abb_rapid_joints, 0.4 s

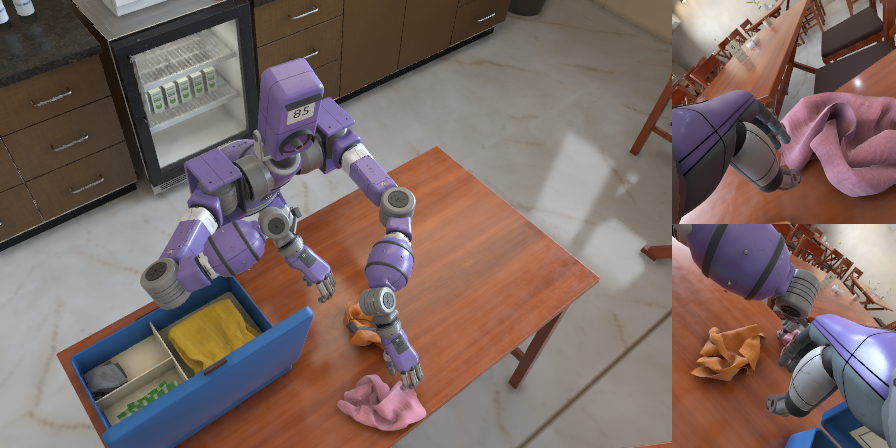R joints 127 57 -65 138 73 -87 61, 453 -121 192, 8 3 -100, 95 31 8, 40, tips 15 19 124, 21 74 126, 4 74 126, -13 75 121. L joints 123 3 -94 59 48 -61 67, 722 -62 47, 14 -1 -99, -99 3 -14, 36, tips 15 -21 124, 21 -72 125, 4 -72 125, -13 -73 122. Torso joints 263. Base. Camera 1147 -650 1486, -49 41 -77, 61 79 3
T_ROB_R: MoveAbsJ [127.0,57.2,-64.8,137.7,72.6,-87.2,61.0], vmax, fine, tool0;
T_ROB_R: g_MoveTo 40.0;
T_ROB_R: Set_thumb [14.9,19.3,124.4];
T_ROB_R: Set_index [20.8,74.4,125.6];
T_ROB_R: Set_middle [4.1,74.1,125.5];
T_ROB_R: Set_ring [-12.6,75.1,121.3];
T_ROB_L: MoveAbsJ [123.1,2.9,-93.9,58.7,48.3,-61.4,66.8], vmax, fine, tool0;
T_ROB_L: g_MoveTo 35.7;
T_ROB_L: Set_thumb [14.8,-21.2,124.4];
T_ROB_L: Set_index [21.0,-71.8,125.2];
T_ROB_L: Set_middle [4.1,-72.0,125.1];
T_ROB_L: Set_ring [-12.8,-73.2,121.6];
Set_torso [263.1];
Set_base [0.0,0.0,0.0];

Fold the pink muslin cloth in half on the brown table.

T_ROB_R: MoveAbsJ [126.9,57.3,-64.7,137.7,72.6,-87.1,60.9], vmax, fine, tool0;
T_ROB_R: g_MoveTo 40.3;
T_ROB_R: Set_thumb [14.9,19.4,124.4];
T_ROB_R: Set_index [20.8,73.5,125.1];
T_ROB_R: Set_middle [4.1,74.3,125.6];
T_ROB_R: Set_ring [-12.7,75.3,121.3];
T_ROB_L: MoveAbsJ [120.9,0.9,-94.3,55.6,46.5,-61.0,68.4], vmax, fine, tool0;
T_ROB_L: g_MoveTo 35.4;
T_ROB_L: Set_thumb [15.0,-21.1,124.4];
T_ROB_L: Set_index [21.1,-72.1,125.2];
T_ROB_L: Set_middle [4.0,-72.3,125.1];
Set_base [-0.1,-0.2,0.0];
